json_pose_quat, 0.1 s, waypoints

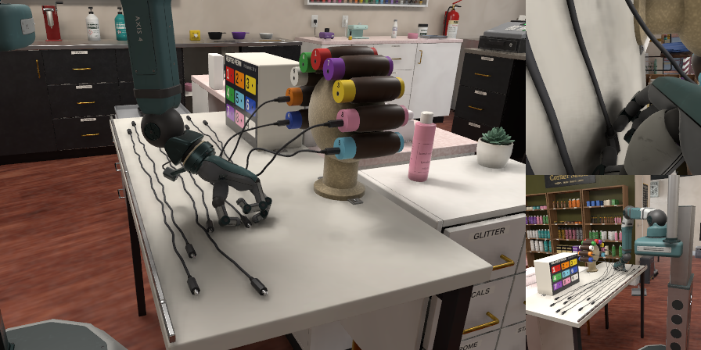R 488 -376 0, 3 -65 -76, 100 1 4, 11, tips 16 28 106, 17 66 108, 7 43 74. Camera 254 -1036 370, 34 87 -36, 93 -36 2
{"arm": {"position": [0.488, -0.376, 0.000], "rotation": [0.260, 0.665, 0.660, -0.233], "gripper": 0.011, "thumb": [0.016, 0.028, 0.106], "index": [0.017, 0.066, 0.108], "middle": [0.007, 0.043, 0.074]}}

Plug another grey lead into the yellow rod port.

{"arm": {"position": [0.488, -0.376, -0.002], "rotation": [0.259, 0.666, 0.660, -0.234], "gripper": 0.005, "thumb": [0.017, 0.031, 0.106], "index": [0.019, 0.059, 0.108]}}
